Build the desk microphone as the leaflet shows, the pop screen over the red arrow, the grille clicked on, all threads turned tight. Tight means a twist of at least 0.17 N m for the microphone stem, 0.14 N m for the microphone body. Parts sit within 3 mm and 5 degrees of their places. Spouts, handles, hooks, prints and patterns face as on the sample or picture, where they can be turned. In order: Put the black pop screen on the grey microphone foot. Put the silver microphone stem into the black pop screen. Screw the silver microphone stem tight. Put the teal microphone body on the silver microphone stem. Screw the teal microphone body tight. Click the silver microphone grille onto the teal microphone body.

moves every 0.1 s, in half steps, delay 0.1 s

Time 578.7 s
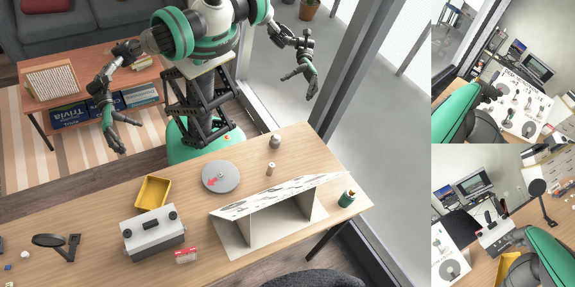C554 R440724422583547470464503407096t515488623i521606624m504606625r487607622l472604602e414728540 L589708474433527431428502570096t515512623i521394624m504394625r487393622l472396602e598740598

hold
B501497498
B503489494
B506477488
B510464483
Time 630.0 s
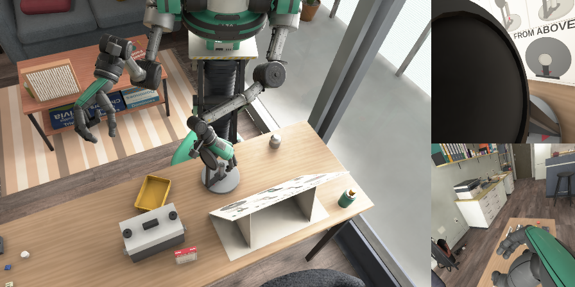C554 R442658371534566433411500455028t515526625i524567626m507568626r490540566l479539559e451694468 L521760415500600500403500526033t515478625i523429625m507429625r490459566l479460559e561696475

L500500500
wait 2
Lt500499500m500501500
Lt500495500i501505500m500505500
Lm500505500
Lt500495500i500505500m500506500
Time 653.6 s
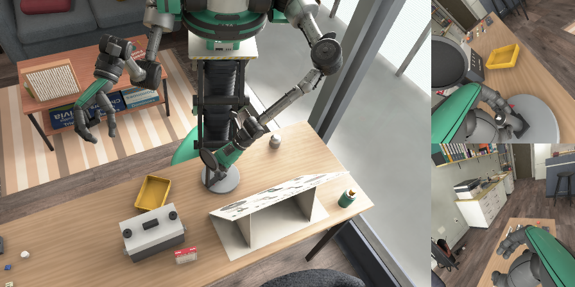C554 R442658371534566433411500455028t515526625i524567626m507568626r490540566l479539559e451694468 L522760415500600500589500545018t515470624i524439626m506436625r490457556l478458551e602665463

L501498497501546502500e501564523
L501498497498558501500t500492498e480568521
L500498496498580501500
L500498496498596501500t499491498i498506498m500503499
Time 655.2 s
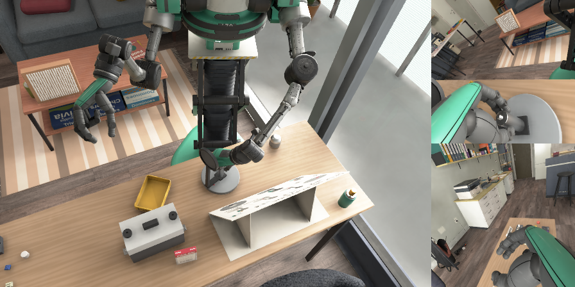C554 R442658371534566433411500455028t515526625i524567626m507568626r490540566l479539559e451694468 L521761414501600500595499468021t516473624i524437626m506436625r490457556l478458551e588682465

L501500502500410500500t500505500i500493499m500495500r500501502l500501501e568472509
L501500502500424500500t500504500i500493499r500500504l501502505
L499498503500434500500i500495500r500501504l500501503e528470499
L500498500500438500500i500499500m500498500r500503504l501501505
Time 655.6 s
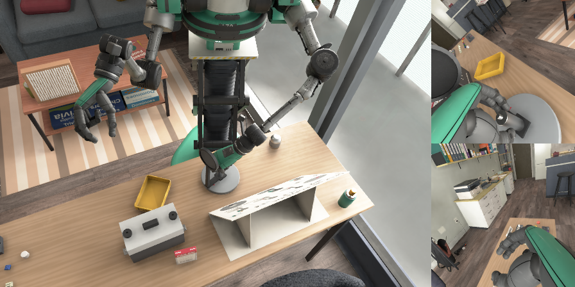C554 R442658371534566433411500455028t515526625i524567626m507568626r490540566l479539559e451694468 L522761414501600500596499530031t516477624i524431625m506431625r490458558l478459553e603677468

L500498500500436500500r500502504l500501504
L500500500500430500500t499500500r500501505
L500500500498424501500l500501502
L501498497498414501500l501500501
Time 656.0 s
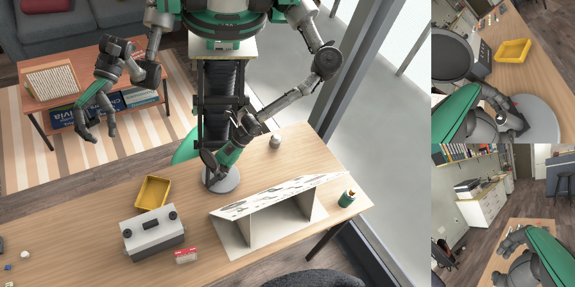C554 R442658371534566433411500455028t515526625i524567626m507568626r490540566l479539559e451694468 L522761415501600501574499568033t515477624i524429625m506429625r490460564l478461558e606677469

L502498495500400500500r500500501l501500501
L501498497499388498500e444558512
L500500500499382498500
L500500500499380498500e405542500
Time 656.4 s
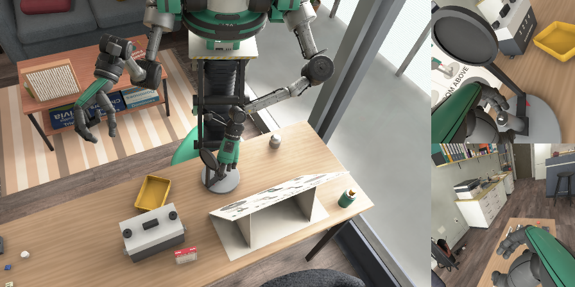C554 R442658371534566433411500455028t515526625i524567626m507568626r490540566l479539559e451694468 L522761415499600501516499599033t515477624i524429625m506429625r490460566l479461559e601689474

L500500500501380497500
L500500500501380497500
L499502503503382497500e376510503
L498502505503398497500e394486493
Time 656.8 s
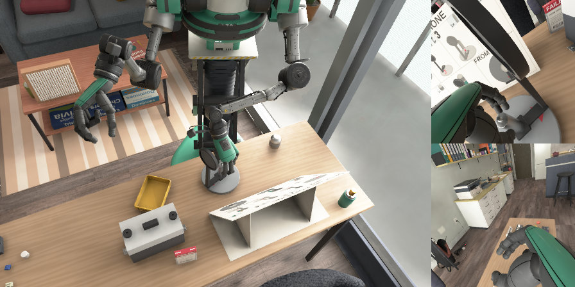C554 R442658371534566433411500455028t515526625i524567626m507568626r490540566l479539559e451694468 L521760414499600499438500578033t515477624i524429625m506429625r490460566l479461559e581697474

L498500505503440497500
hold
L503500503
hold
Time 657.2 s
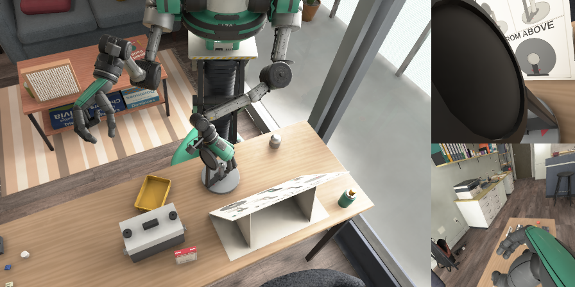C554 R442658371534566433411500455028t515526625i524567626m507568626r490540566l479539559e451694468 L521760415500600500409500542033t515477624i524429625m506429625r490460566l479461559e567695473

Lt500496500i500504500m500504500
Lt500495500
Lt500495500i500504500m500504500
Lt500496500i500504500m500504500
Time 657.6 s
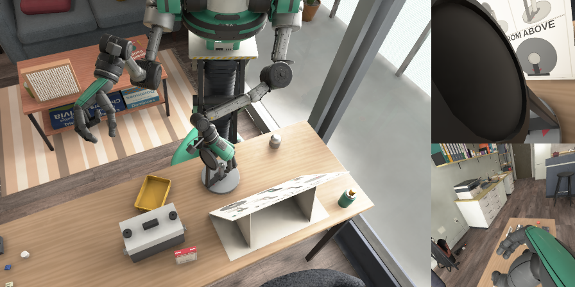C554 R442658371534566433411500455028t515526625i524567626m507568626r490540566l479539559e451694468 L521760415500600500409500542027t515474624i524432625m506432625r490460566l479461559e567695473

Lt500496500i500504500m500504500
Lt500501500i500504500m500504500
Li500504500m500504500
Li499500500m500504500
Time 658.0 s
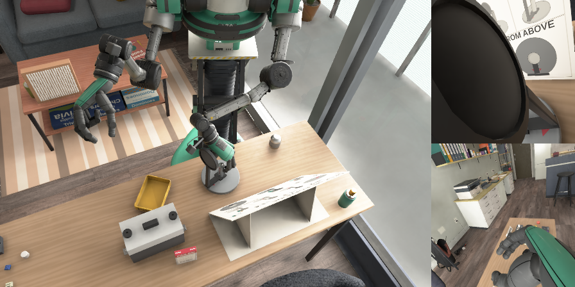C554 R442658371534566433411500455028t515526625i524567626m507568626r490540566l479539559e451694468 L521760415500600500409500542021t515473625i524437625m506437625r490460566l479461559e567695473

Lt501494499i499501500m500500499
Lt501489498i499503499m500501499r500500498l500500498
Lt501486497i500505498m500503498r500500497
Lt501488497m500505498r500500497l501500497
L502500499500516500500t501492498m500504499r500500497
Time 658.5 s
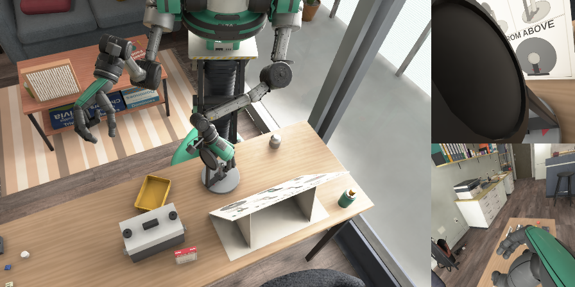C554 R442658371534566433411500455028t515526625i524567626m507568626r490540566l479539559e451694468 L521760415500600500409500542019t515471624i524437625m506437625r490460564l479461558e567695473

L501498497499560503500r500500497l501499498
L502498499499598503500i499504499r500500497l500500498e604492490
L502498499498616501500t501491498r500500497l500500498
L502498499498618501500t501489497i499505499m500504498l500500498
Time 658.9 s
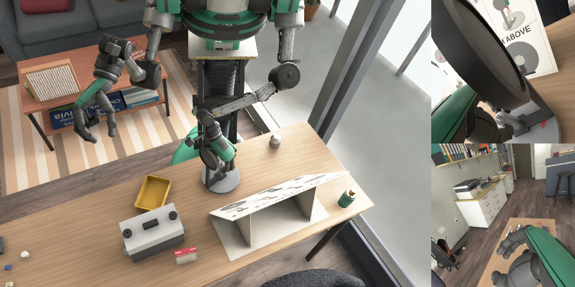C554 R442658371534566433411500455028t515526625i524567626m507568626r490540566l479539559e451694468 L521761415500600500430500571018t515471624i524438625m506438625r490460561l479460555e578695473

L500498500498620501500t500488497m500504498r500499497l500499498e607462498
L500498500500620500500l500499498
L500498500500620500500e579446494
L501498502501612502500t499489497r499499499l500499499
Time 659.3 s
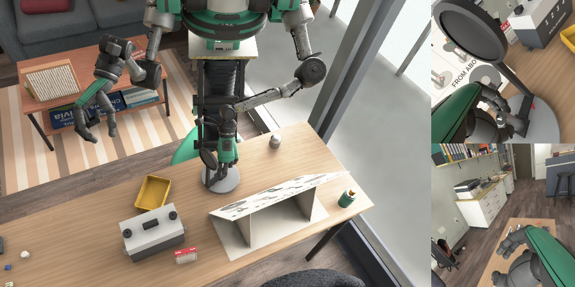C554 R442658371534566433411500455028t515526625i524567626m507568626r490540566l479539559e451694468 L521761415501600500505500600018t516471624i524438625m506438625r490459558l479460552e598688472

L501500502501598502500e534442482
L499500503501584502500
L500500504501574502500i499506498m500506498r500499499l500499499
L499500503502564504500
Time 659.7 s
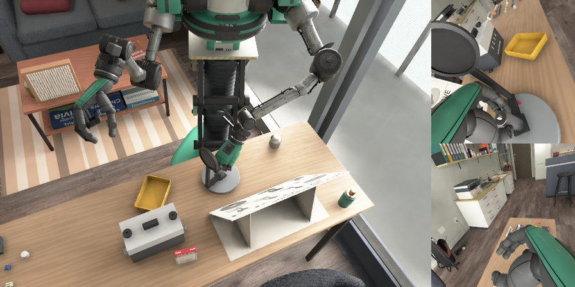C554 R442658371534566433411500455028t515526625i524567626m507568626r490540566l479539559e451694468 L522761415501600500569499573018t515470624i524437625m506437625r490458557l478459551e606677469

L501500502501556502500
L500500500500552500500
L500498500500554500500
L500498500501564502500e482560518
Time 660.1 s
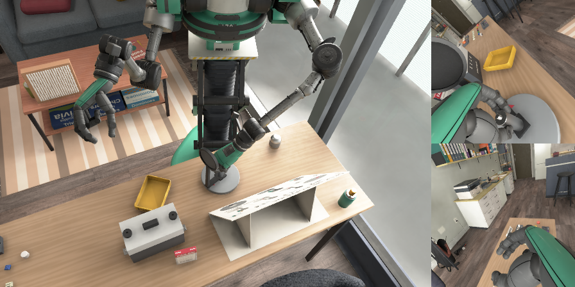C554 R442658371534566433411500455028t515526625i524567626m507568626r490540566l479539559e451694468 L522761415501600500592499540017t514470624i524438625m506437625r490458556l478458551e603671465

L500498500499580503500e460572518
L502500499499592503500
L500500500499598503500
L500500500498600501500
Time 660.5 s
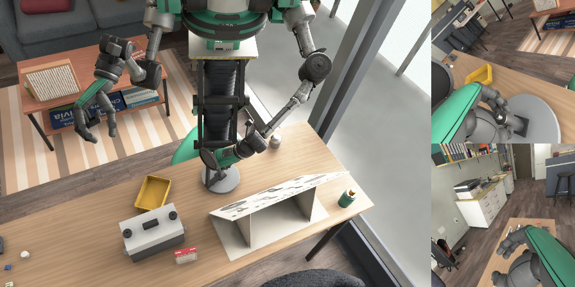C554 R442658371534566433411500455028t515526625i524567626m507568626r490540566l479539559e451694468 L522761415500600500599500488018t515470624i524438625m506437625r490458556l478458551e595683468

L498500501500572500500
hold
L500498500499508498500
hold
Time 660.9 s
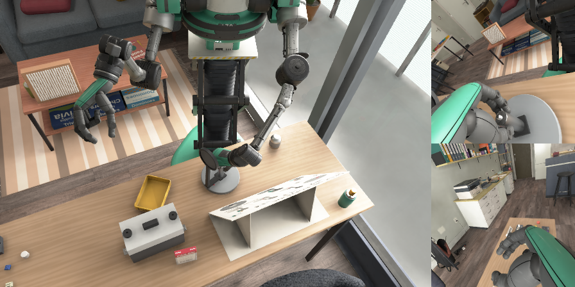C554 R442658371534566433411500455028t515526625i524567626m507568626r490540566l479539559e451694468 L521761415500600501582501443018t515471624i524438625m506438625r490458556l478458551e577682464

hold
L500500500500496500500t501490498i499504499m500504499r500499500
L499500498500486500500t500496499i499502499m500502499
L499500498499454498500t500501500i500499500m500499500r500501500
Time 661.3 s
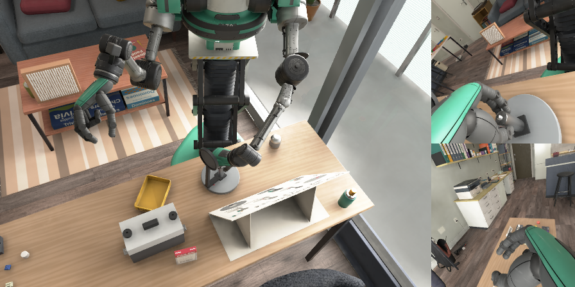C554 R442658371534566433411500455028t515526625i524567626m507568626r490540566l479539559e451694468 L521761415500600500582500443018t515471624i524438625m506438625r490458556l478458551e577682464

L499498498499420498500t500501500i500499500r500501500e609506518
L503498501500404500500t500501500i500498500m500498500
L503500501500402500500t500502500i500498500m500497500
L501500502500410500500t500504500i500496500m500495500e570478513
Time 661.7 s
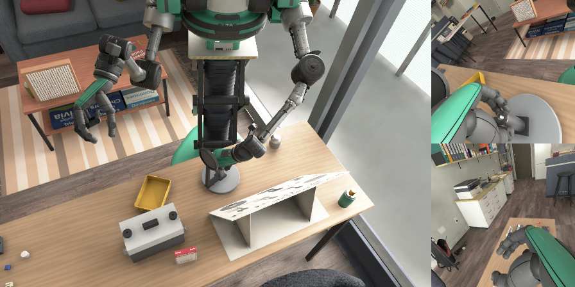C554 R442658371534566433411500455028t515526625i524567626m507568626r490540566l479539559e451694468 L521761414501600500599499486021t515473624i524436625m506437625r490458556l478458551e594683467

L501498502500422500500t500504500i500494500m500494500r500501502l500501501
L501498502500430500500r500501506l501502505e532482504
L499500503500432500500r500501505l501503505
L498500501500432500500l501502505
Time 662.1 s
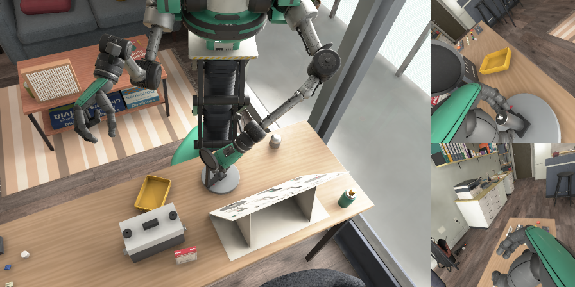C554 R442658371534566433411500455028t515526625i524567626m507568626r490540566l479539559e451694468 L522761415501600500591499541031t514477624i524430625m506430625r490459558l478459552e605679469

L500498500500430500500r500500502l500501504
L503498497498424501500r500500502l500499503
L503500497498408501500r500500502l500500502
L501500497500396500500r500500502
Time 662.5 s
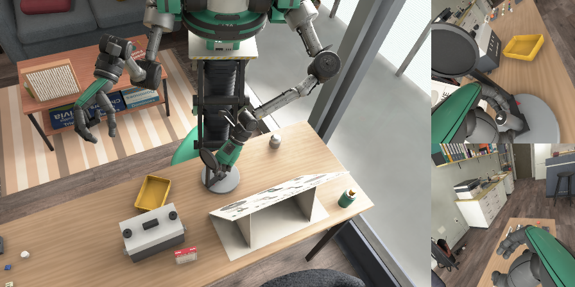C554 R442658371534566433411500455028t515526625i524567626m507568626r490540566l479539559e451694468 L522761415500600501561499579033t514477624i524429625m506430625r490459563l478461558e607685474

L499498498499390498500r500500502e437552510
L500498500499388498500r500500502
L500500500501388497500
L501504502503390497500e395528502
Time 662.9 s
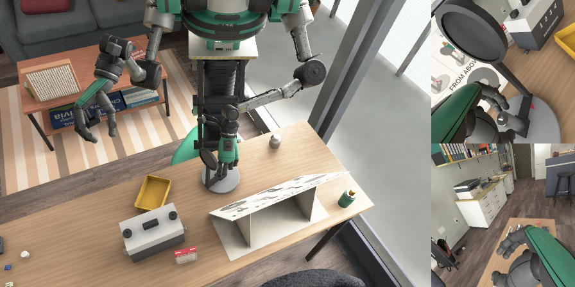C554 R442658371534566433411500455028t515526625i524567626m507568626r490540566l479539559e451694468 L521760415499600500492500600033t514477624i524429625m506430625r490460565l478461559e596695477

L499502503503390497500
L499500503501390497500e383504498
L498504505504390498500e386478486
L497502503503402497500e401456475
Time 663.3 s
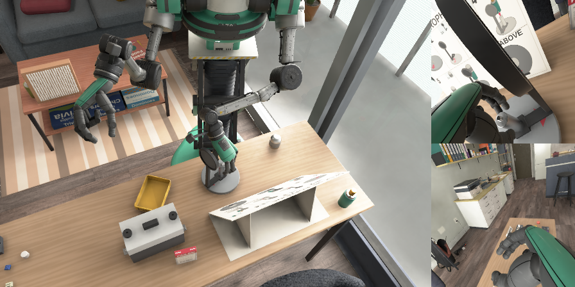C554 R442658371534566433411500455028t515526625i524567626m507568626r490540566l479539559e451694468 L521760415499600500425499566033t514477624i524429625m506430625r490460566l478461559e575700477

L499498503501440497500
hold
hold
hold
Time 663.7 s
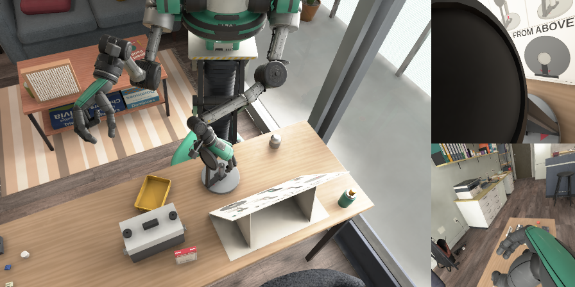C554 R442658371534566433411500455028t515526625i524567626m507568626r490540566l479539559e451694468 L521761415500600499403500525033t514477624i524429625m506430625r490460566l478461559e562694473

L500500500
Lt501498500
Lt501495500i499504500m500504500
Lt500495500
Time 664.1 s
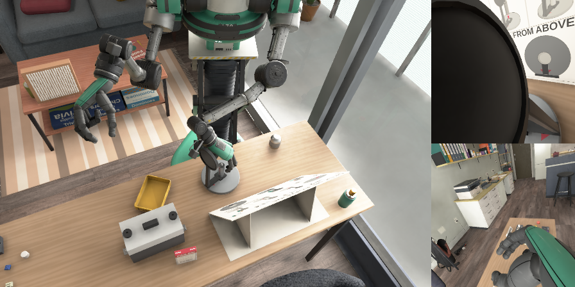C554 R442658371534566433411500455028t515526625i524567626m507568626r490540566l479539559e451694468 L521761415500600500403500526032t515477624i524429625m506430625r490460566l478461559e562694473

Lt500495500i500504500m500504500
Lt500496500i500504500m500504500
Lt500496500i500504500m500504500
Lt500501499i500504500m500504500
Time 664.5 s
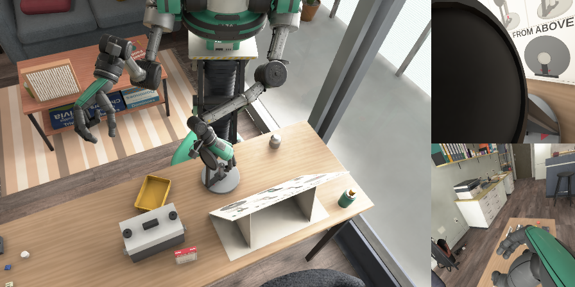C554 R442658371534566433411500455028t515526625i524567626m507568626r490540566l479539559e451694468 L521761415500600500403500526022t515472625i524434625m506435625r490460566l478461559e562694473

Lt500498499i500499500m501500500
Lt501488497i499503499m500503498r500500499l501500499
Lt502479494i499507498m500507497r500500497l501499497
Lt502475492i499511497m499510496
L502500499500532500500m499511496r500500497l501500497e535498490
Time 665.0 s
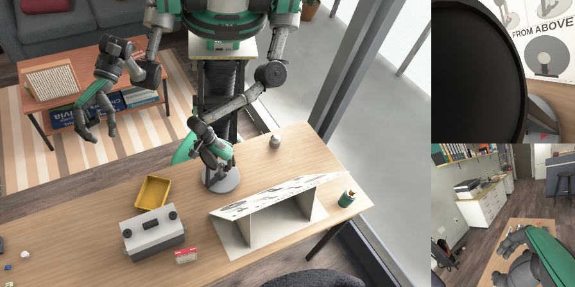C554 R442658371534566433411500455028t515526625i524567626m507568626r490540566l479539559e451694468 L521761415500600500403500526018t515469624i524436625m506437625r490459564l479461557e562694473

L502500499500576500500r500500497l500500498
L504502498500606500500l500500498
L506504498498614501500r500500497l500500498e617488489
L506504498498616501500l500499498
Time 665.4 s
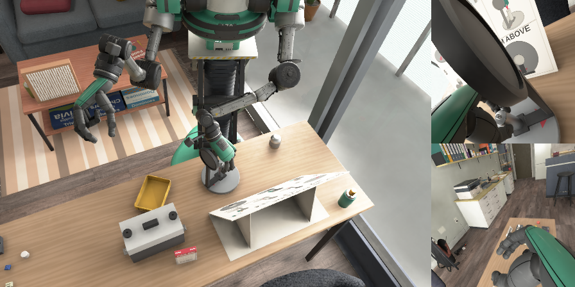C554 R442658372534566433411500455028t515526625i524567626m507568626r490540566l479539559e451694468 L521761415500600500430500571016t515469624i524437625m505437625r490460560l479460554e574695472

L506502498500616500500r500499497l500499498
L503502497500616500500e599458499
L503504497500616500500
L503504497501616502500r499499499l500499499e569444494
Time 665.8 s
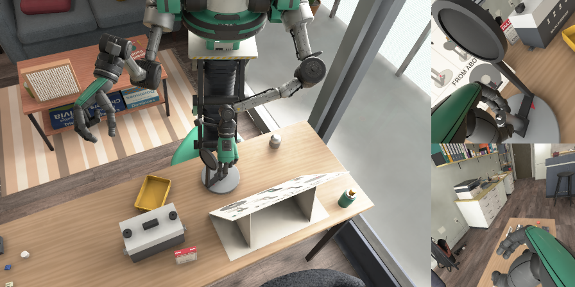C554 R442658372534566433411500455028t515526625i524567626m507568626r490540566l479539559e451694468 L521761415501600500503500600016t516469624i524438625m505438625r490459557l479459552e596689471

L501506497501616502500
L501504497501598502500e521436478
L501504497501572502500i498510496r500499499
L500506500501554502500
